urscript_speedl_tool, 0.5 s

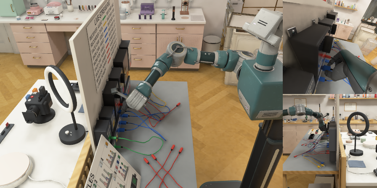R -116 792 972, -43 89 14, 20 -6 98, 7, tips 16 31 125, 16 61 126, 6 45 63, -10 43 55, -22 42 51. Base. Camera 972, -2 58 81, 100 3 0

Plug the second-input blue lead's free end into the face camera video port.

speedl(in_tool([-0.049, -0.005, -0.011, 0.06, 0.13, -0.06]), a=5)
rq_move(255)
set_thumb([0.000, 0.000, 0.000])
set_index([0.000, 0.000, 0.000])
set_middle([0.000, 0.000, 0.000])
set_ring([0.000, 0.000, 0.000])
set_little([0.000, 0.000, 0.000])
set_base([0.000, 0.000, 0.000])
